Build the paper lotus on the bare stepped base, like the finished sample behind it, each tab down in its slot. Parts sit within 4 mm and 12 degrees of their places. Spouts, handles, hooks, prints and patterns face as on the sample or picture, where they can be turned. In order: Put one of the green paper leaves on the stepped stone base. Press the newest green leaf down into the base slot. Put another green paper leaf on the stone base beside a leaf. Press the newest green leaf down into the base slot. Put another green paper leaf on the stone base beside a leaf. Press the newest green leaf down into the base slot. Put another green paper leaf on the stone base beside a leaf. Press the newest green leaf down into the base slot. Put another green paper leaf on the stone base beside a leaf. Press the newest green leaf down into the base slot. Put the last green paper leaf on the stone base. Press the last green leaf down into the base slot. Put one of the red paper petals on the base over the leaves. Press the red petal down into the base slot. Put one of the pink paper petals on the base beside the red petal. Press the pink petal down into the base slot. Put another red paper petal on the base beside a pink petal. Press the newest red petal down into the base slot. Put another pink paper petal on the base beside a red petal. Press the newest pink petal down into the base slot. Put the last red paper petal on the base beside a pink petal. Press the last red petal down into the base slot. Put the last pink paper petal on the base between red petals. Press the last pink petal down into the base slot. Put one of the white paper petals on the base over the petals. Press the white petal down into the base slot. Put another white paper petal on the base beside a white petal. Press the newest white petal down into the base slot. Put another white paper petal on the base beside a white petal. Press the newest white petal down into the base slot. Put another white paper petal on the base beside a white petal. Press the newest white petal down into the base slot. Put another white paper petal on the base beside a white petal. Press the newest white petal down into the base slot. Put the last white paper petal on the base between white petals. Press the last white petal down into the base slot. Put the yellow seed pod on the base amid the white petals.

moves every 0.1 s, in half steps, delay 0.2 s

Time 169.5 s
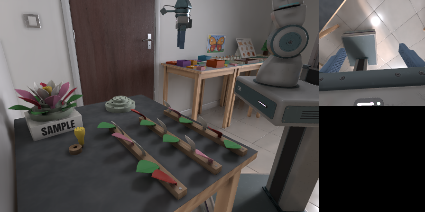C521 R524514481499600500500500600110e593413446

hold
B502500505
B506500518
B512500536
R498500498 B517501553
R498500496 B521501565
B523502571
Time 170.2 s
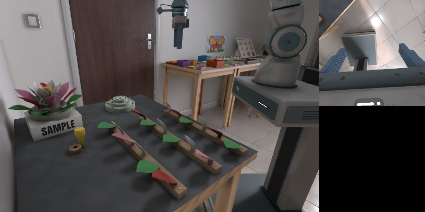C521 R519514474499600499494501600110e590413444

B523502571
B522501566
B519501555
B514501542
B508500527
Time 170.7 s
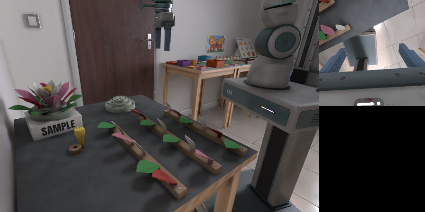C521 R501514443499600499470500595110e578413432

R501500503
R501500504
hold
hold
hold
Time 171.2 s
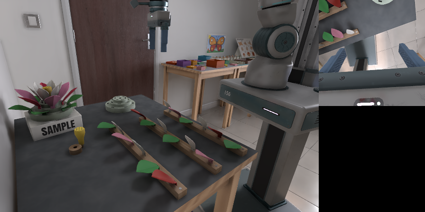C521 R498514435499600499464500593110e574413427

hold
R497500497
R493500489500498500500
R481500470501496498500
R467504450501492498460
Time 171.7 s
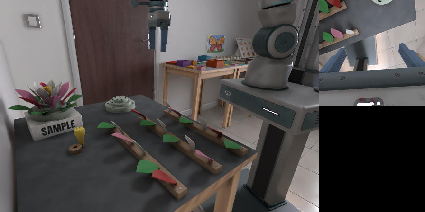C521 R498514435499600499464500593110e574413427

R450516425501490498460
R441532409501488496460
R434552398503486497480
R432570398503484497500
R431580395501484496500
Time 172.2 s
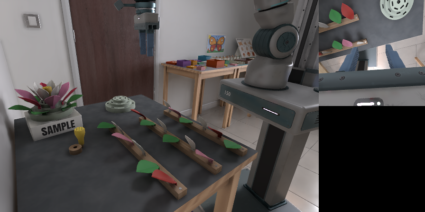C521 R487518417502600500456501590050e564416423

R431582395501486498500
R434580398501486498500
R439578404503486499500
R448576420503488499500
R458576438500492500500
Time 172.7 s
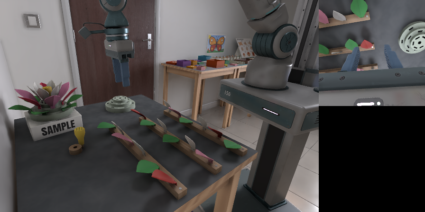C521 R469538390505600503445500583050e540433411

R476568466500496500500
R489558483
R496542494
R498528499
R499514502
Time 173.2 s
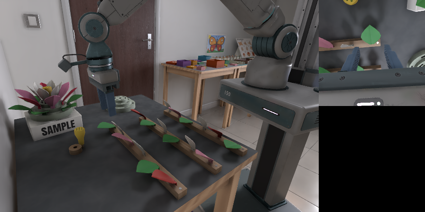C521 R462556379506600505440500580050e528450401

R501506503500498500500
hold
R500500500
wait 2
R502508501
R504516501497502501500
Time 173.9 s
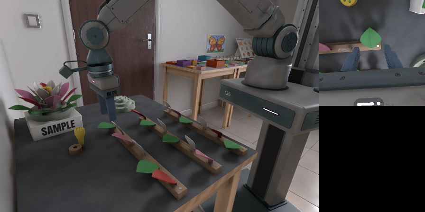C521 R462559379506600504440500580050e527452401

R504526501
R504528501
R502528501
R500522500
R500516500
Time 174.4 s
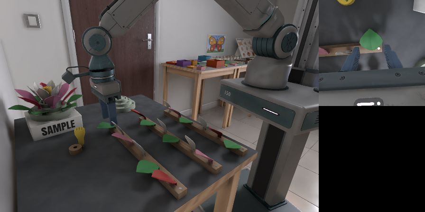C521 R462563379506600503441501580050e526453401

R500510500
hold
hold
R500498500500500500497
R500498500500500500496
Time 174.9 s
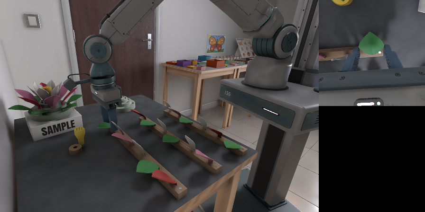C521 R462567379505600503440501580050e524456401

hold
R500500500500500500497
hold
hold
hold
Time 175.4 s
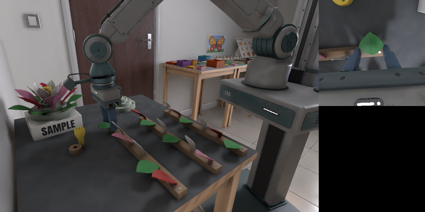C521 R462567379505600503441500580045e524455401

hold
R500500500500500500497
R500500500500500500496
R502500501500500500509
R502500501500500500497
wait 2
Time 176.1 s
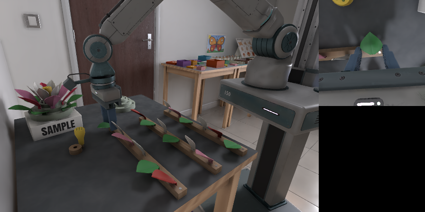C521 R462567379505600503440500580042e524455401

hold
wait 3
R500496500
R500488500
R499470502
R498454506500498500500
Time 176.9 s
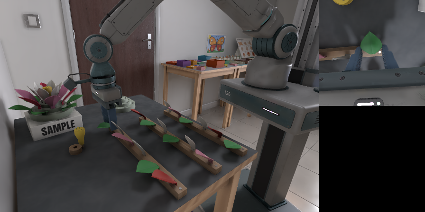C521 R463567379505600503440500580040e525455401

R496446518499494502500
R491448533499488502500
R487462555497480501500
R482480574497474503500
R479492590494470504500
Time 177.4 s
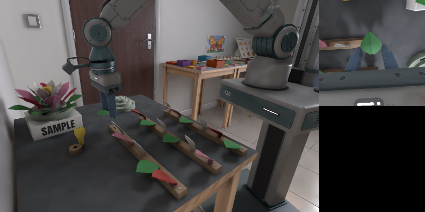C521 R462556382504600503437500578040e528449404

R476498598494466504500
R477500600494464504500
R477502594494466504500
R483502579495472502500
R487506561497478501500
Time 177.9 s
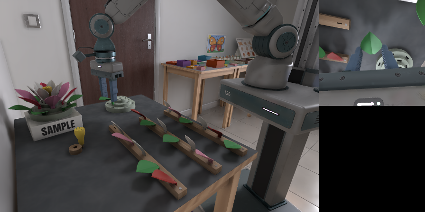C521 R456553405500600500418500557040e527446420

R491512537497486501500
R495518520499492502500
R497520508
R499518502
R500512500
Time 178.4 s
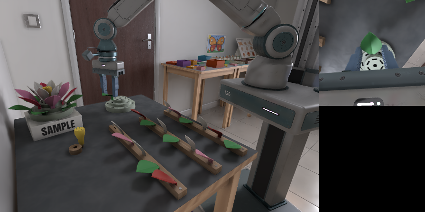C521 R453556419499600497409500542040e525448431

hold
hold
hold
R500510500499500497500
R498522499
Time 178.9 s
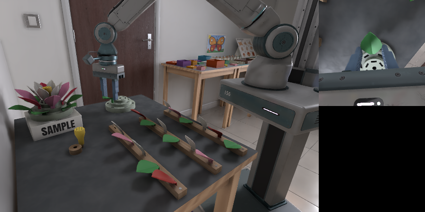C521 R452558419498600497409500542040e524449431

R497522501499502497500
R498514499
R500510500500500500500
R500510500
R500510500
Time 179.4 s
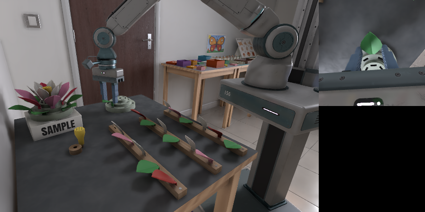C521 R452562419500600496409502542040e522452431

R502508501
R502506501
R502504501500500500511
hold
R500502500
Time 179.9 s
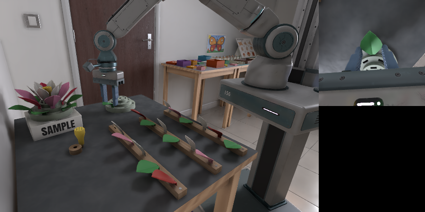C521 R452564419500600496409501542040e522453431

hold
R500500500503500499500
R502496505515500495500
R505492510527500489500
R504488512534500487500
R504488514534500487500
